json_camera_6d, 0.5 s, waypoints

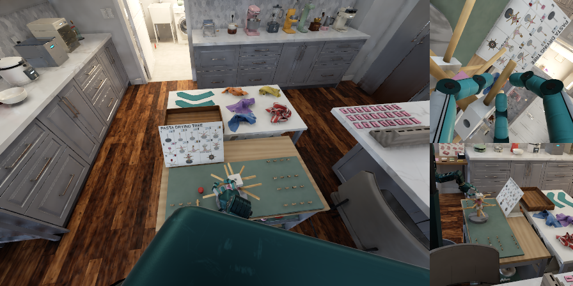R 35 203 753, -25 -32 92, -17 -92 -36, 27, tips 0 -22 152, 19 11 152, -19 11 152. Base. Head -75 50. Camera 975, 0 -64 -77
{"arm": {"position": [0.035, 0.203, 0.753], "rotation": [-0.954, 0.247, -0.170, -0.172, -0.915, -0.364], "gripper": 0.027, "thumb": [0.000, -0.022, 0.152], "index": [0.019, 0.011, 0.152], "middle": [-0.019, 0.011, 0.152]}, "base": [0.000, 0.000, 0.000], "head": [-1.314, 0.872]}

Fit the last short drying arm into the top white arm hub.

{"arm": {"position": [0.018, 0.237, 0.710], "rotation": [-0.903, 0.396, -0.165, -0.351, -0.903, -0.246], "gripper": 0.029, "thumb": [0.000, -0.022, 0.153], "index": [0.020, 0.011, 0.152], "middle": [-0.020, 0.012, 0.152]}, "base": [0.000, 0.000, 0.000], "head": [-1.314, 0.872]}
